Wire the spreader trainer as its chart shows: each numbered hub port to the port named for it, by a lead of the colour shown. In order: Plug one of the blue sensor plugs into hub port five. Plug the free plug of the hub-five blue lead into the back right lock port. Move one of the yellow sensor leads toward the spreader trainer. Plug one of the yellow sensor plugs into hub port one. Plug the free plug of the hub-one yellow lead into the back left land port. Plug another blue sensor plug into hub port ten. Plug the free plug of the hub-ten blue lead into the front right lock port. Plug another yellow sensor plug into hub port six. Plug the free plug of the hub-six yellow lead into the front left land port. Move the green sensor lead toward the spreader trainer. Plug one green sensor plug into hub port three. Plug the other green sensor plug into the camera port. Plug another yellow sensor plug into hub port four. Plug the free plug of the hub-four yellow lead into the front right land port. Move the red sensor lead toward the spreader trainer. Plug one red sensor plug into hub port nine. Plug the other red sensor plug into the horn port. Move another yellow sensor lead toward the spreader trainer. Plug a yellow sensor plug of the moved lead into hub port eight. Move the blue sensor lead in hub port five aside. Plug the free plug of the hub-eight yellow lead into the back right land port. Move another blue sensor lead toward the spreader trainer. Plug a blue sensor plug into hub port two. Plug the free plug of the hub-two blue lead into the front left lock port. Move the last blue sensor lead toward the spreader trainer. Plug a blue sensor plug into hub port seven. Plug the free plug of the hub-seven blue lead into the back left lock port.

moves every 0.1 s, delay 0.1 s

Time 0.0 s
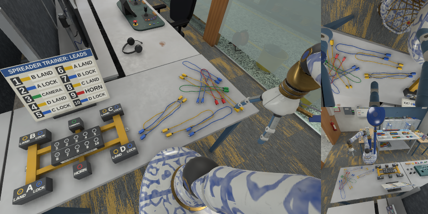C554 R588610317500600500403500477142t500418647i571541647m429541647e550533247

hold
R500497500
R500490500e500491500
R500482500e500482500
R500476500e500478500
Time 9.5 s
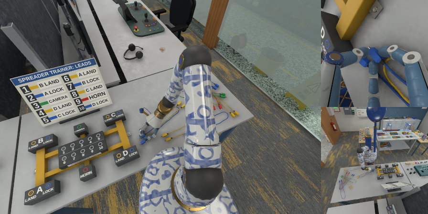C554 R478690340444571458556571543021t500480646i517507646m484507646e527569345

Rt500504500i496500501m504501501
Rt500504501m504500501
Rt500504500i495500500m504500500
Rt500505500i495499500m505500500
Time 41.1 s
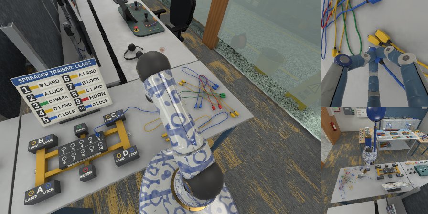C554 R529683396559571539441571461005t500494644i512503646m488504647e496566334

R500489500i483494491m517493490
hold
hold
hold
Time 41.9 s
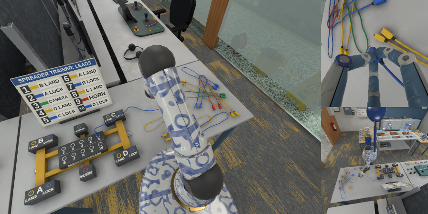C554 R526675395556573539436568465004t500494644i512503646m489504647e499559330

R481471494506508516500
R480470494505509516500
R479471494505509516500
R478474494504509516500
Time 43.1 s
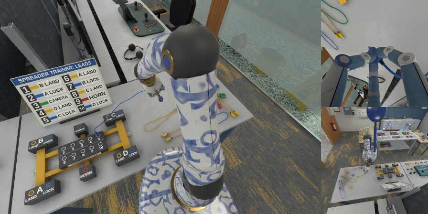C554 R494647386515590541401512510004t500494644i512503646m489504647e514537307

R468494490500510516500
R468494490500509516500
R467495490500509517500
R467496490500510517500
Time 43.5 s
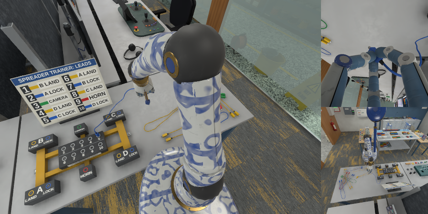C554 R480644382499591541404488525004t500494644i512503646m489504647e514535303

R467496490499510516500
R467496490499509516500
R467496490499509517500
R466497490498510517500
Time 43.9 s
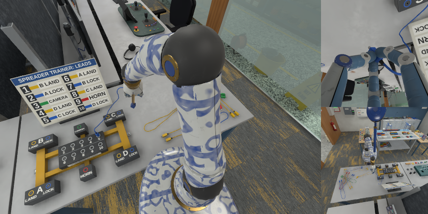C554 R465642377483589542414466539004t500494644i512503646m489504647e513534301

R467500490497509516500
R467505490497508516500
R469513490498508516500
R473521491498507516500
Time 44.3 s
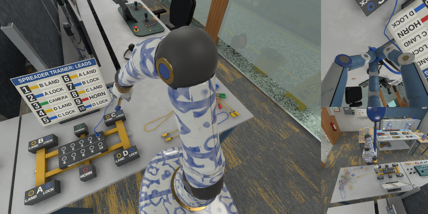C554 R450642373468585542431449551004t500494644i512503646m489504647e510535301

R481528494500505512500
R491533497501503508500t500505498i483495491m518493490
R497534498502501504500
R501534499503500502500
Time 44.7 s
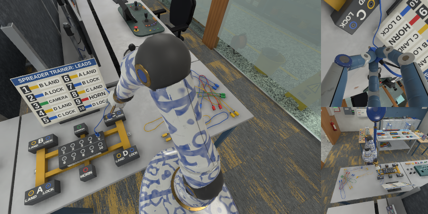C554 R441653371457579545446438557004t500494644i512503646m489504647e501540305

R501532500
R501527500501499501500
R501515500
hold
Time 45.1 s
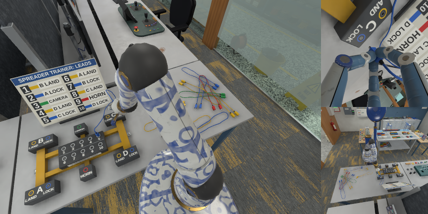C554 R441666371455576546447435555004t500494644i512503646m489504647e492547310

R500500499
hold
hold
R500504501
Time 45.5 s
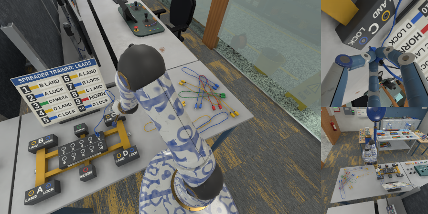C554 R441668371455576546447435555004t500494644i512503646m489504647e491548311

R500509502499500499500
R500510502498500498500
R500508501
R500508500
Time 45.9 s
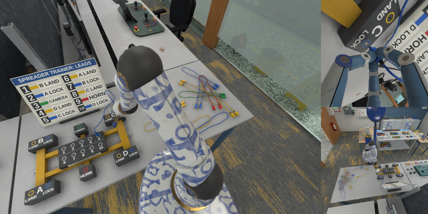C554 R441671371456578545446437556004t500494644i512503646m489504647e490550313

R500508500
R500507501
R501506500i482496490
Ri482495491
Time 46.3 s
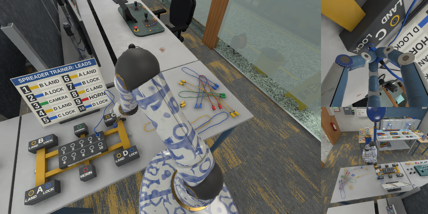C554 R441674371456578545446437556004t500495644i512504646m489504647e488552314

hold
hold
R500505501
R500507501t500509495i476491485m524489484
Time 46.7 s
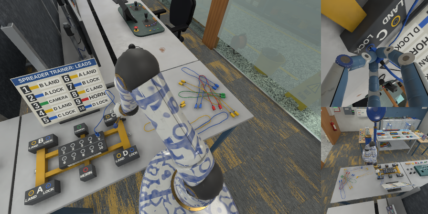C554 R441674371456578545446437556004t500496644i512504646m489505647e488552315

R500508500t500510494i474489483m526488482
R499508500i474489482m526488481
R499509501i475489483m527488481
R499510501m526488482
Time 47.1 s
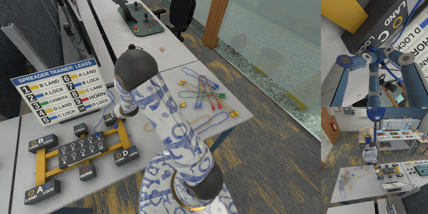C554 R441676371456577545446437556002t500497643i512504646m489505646e487553315

hold
Rt500511493i476488484m524487483
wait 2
R499504502
R499502502
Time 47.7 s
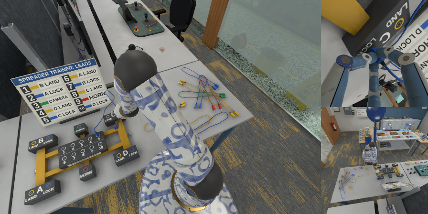C554 R441676371456577545446437555002t500497643i512504646m489505646e487554316

R499500502
R499498501
hold
hold
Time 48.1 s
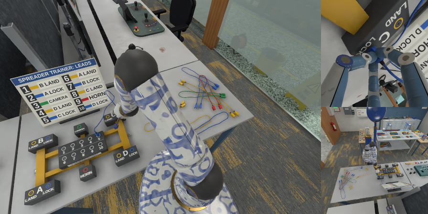C554 R441676371456578545446437556002t500496643i512503646m489503646e488553315

Rt500509494i481493488m519492488
Rt500503498i493497497m507497497
Rt500499500i501500500m499500500
Rt500499500i501501500m499501500
R500500501t500499500i501501500m499501500
Rt500498500i501502500m499501500
Rt500492501i504504500m496504500
Rt500487502i505507500m495505500
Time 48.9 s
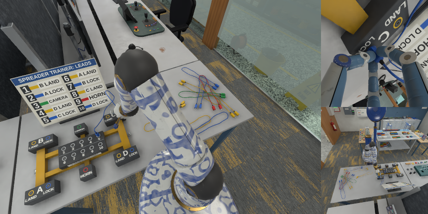C554 R441676371456578545446437556009t500493644i515504646m486505647e488553315

Rt500488502i504505500m497504500
Rt500494501i500503500
R501499499t500498501m500501500
R504494496m500501500
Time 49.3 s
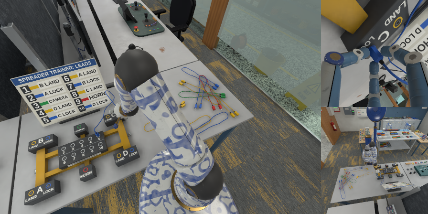C554 R441676371456578545446437556023t500482645i518510646m483509647e488553315

R506489493t500498501
R508486492
R509483492t500500501
R508476492t500501500
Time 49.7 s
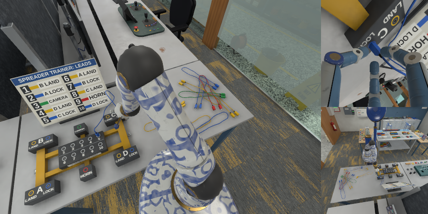C554 R444671368456578545446437556024t500480647i517510646m483510647e490549312

R508467492
R507459493
R506455494
R505456495
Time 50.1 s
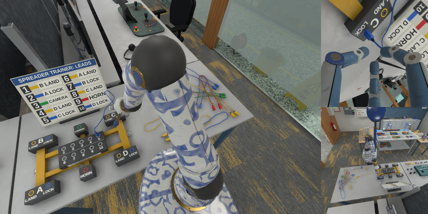C554 R447656365456578545446437556023t500481647i517510646m483510647e500540304

R504459496
R503468497
R502477498
R501488500
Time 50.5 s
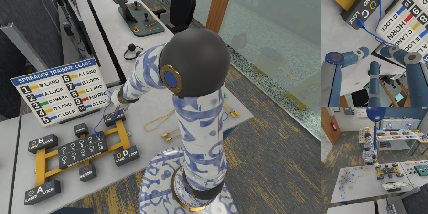C554 R449640363456578545446437556023t500481647i517510646m483510647e512532295

R500496500
hold
hold
Rt500499500
Rt500491503i508504503m492505503
